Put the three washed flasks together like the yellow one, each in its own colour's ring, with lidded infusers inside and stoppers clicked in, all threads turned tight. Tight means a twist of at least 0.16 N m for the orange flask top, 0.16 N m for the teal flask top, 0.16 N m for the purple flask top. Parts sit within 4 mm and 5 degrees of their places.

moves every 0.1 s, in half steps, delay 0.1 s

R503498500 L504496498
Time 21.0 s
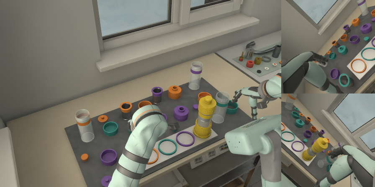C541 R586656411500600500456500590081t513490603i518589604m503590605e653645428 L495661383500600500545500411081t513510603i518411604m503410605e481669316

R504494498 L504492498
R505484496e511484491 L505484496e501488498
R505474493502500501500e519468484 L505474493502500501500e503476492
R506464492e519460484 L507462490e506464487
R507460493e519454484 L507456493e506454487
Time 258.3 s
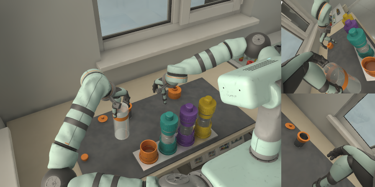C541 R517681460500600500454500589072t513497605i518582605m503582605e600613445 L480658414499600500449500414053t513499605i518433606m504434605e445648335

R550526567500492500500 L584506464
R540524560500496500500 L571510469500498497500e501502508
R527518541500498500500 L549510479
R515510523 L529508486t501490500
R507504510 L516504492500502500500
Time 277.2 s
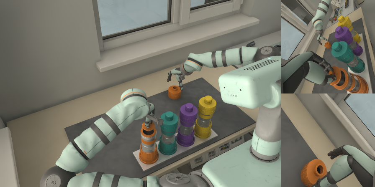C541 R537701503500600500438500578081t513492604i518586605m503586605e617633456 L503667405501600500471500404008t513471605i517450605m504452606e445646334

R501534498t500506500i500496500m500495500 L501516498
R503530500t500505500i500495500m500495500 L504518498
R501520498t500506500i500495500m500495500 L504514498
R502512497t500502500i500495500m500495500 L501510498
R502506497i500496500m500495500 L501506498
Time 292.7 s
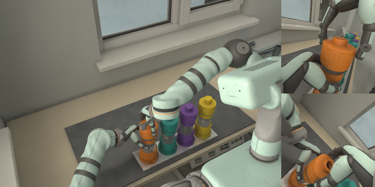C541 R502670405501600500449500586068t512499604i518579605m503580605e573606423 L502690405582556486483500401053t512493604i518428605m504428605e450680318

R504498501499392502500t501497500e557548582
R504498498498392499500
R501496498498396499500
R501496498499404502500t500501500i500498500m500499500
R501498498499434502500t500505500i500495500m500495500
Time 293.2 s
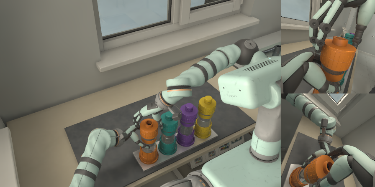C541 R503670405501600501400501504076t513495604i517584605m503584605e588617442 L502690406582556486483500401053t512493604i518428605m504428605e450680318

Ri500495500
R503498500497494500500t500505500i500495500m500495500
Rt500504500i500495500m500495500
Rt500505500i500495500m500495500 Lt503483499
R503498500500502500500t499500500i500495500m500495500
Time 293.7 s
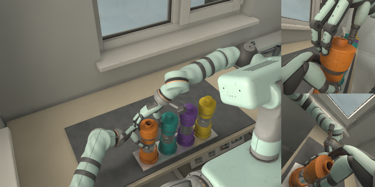C541 R502670405500600500401500483063t513501605i517576605m503577605e590622445 L502690405582556486483500401053t512493604i518428605m504428605e450680317

R503498500500530500500t500502500i500498500m500499500
R504498498500566500500t500514500i500492500m500497499e486466478
R505498496501592498500t502526499i500487500m500494500
R502496497503604500500t503531497i500482499m500491499
R501496498502608501500t503529497m500490499
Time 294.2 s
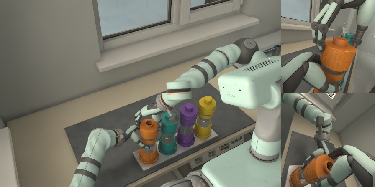C541 R503671405501600499407501536060t512503605i518575605m503576605e587615440 L502690405582556486483500401053t513493605i518428605m504428605e450680317

R501496498502610501500t503529496i499480498m500488498
R503496500502606501500e438478422
R503496500503598500500t503526497i499482499m500490499
R504496498503566500500t501512500i500492500m500496500e459506454
R504496498502528501500t499500500i501500500m500501500
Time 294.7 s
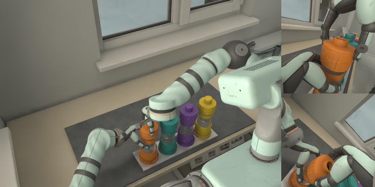C541 R502671405500600500475500597059t513503605i517575605m503575605e572606420 L502690405582556486483500401053t512493605i518428605m504428605e450680318

Rt500499500i500501500m500501500
R504496501500498500500t500499500i500502500m500502500
R504496498500470500500t501499500i500502500m500502500
R502496497500434500500t500497500i500504500m500504500
R504496498500408500500t500494500i500507500m500506500
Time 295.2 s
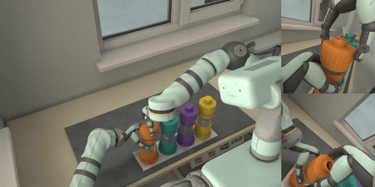C541 R502671405500600500465500594065t512501604i518578605m503578605e571607421 L502690405582556486483500401053t513493605i518428605m504428605e450680318

R504498501500396500500e558530580
R504498501500392500500t501497500i500503500
R503498500500392500500
R504498498497396500500i500499500e543562560
R503496500497402500500t500501500i500498500m501499500
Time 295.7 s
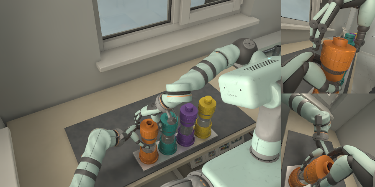C541 R503671405501600501403501522076t513495604i518584605m503584605e585615439 L502690406582556486483500401053t513493605i518428605m504428605e450680318

R502496501499434502500t500505500i500494500m501495500
R503498500499474502500t500505500i500494500m500495500
R502500497t500505500i500495500m500495500
Rt500505500i500495500m500495500
Rt499500500i500494500m500495500
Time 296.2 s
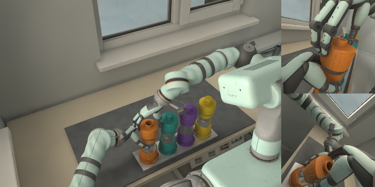C541 R502671405500600500401500484065t513500604i518577605m503578605e590623446 L502690405582556486483500401053t513493605i518428605m504428605e450680317

Rt500499500i500494500m500495500
R503496500500528500500t500508500i500496500m500499500
R503498500500566500500t501521500i500491500m500497500
R504498498500592500500t502531497i499485499m500493499e471454462
R502496497500604500500t503530497i499483499m500491499
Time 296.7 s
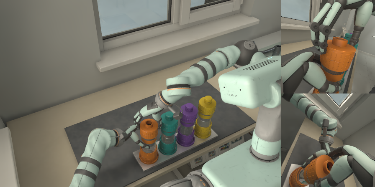C541 R502671405501600500401501516060t512502604i518574605m504576605e588619443 L502690406582556486483500401053t513493605i518428606m504428605e450680317

R501496498502610501500t503530496i499481498m500489498
R503496500503610500500
R503496500503606500500
R503496500502598501500e445492429
R504494498502566501500
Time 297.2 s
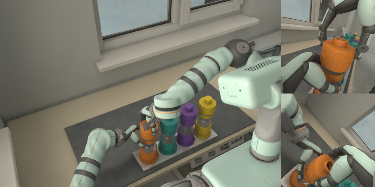C541 R502671405500600500461501592059t512503605i518574605m503575605e574607425 L502690405582556486483500401053t512493605i518428606m504428605e450680318

R506494499502528501500
hold
hold
hold
hold
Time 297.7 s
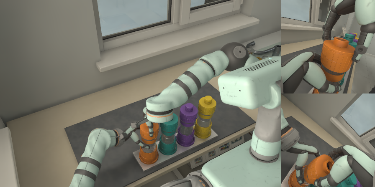C541 R503671405500600500481500598059t512503605i518574605m503575605e570607419 L502690406582556486483500401053t512493605i518428606m504428605e450680318

hold
R501494498
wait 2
Rt503527497i499482499m501491499
Rt501512500i499492500m500496500 Lt504483498m499506499
Rt500499500i500501500m500501500
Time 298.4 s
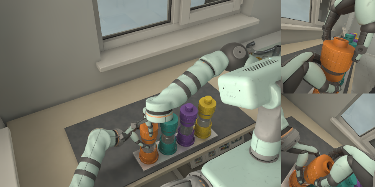C541 R502671405500600500481500598059t512503605i518574605m503575605e570607419 L502690405582556486483500401053t512493605i518428606m504428605e450680318

R504496498500494500500
R504496498500460500500t500499500i500501500m500501500
R503496500500424500500t500498500i500501500m500502500
R506496499500404500500t500496500i500503500m500504500
R506498499500396500500t500494500i500508500m500506500e555538581
